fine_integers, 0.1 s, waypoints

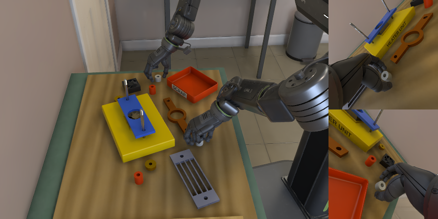R 496 -280 27, 0 0 -100, 100 7 0, 34, tips 12 16 104, 20 63 106, 5 62 105, -8 35 52, -18 33 47. L 450 62 28, 0 0 -100, -99 14 0, 35, tips 13 -15 104, 20 -63 105, 5 -63 105, -8 -34 52, -18 -33 46. Base. Camera 699 706 757, -16 -73 -66, -97 24 -3
49553,-28010,2738,-21392,-22969,28,3446,1198,1584,10412,2046,6339,10568,528,6242,10485,-818,3493,5223,-1847,3296,4735,45022,6226,2765,-20592,23692,31,3462,1253,-1550,10445,1992,-6285,10496,502,-6258,10499,-831,-3405,5174,-1838,-3333,4647,0,0,0

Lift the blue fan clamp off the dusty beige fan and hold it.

50767,-27285,8738,-21311,-23040,30,5644,1270,220,10413,2027,7664,10549,530,7627,10488,-800,3450,5395,-1747,3296,4835,45022,6226,9765,-20538,23825,60,5673,1272,-222,10435,1995,-7636,10494,502,-7710,10501,-828,-3395,5501,-1832,-3316,4757,-20,7,-2
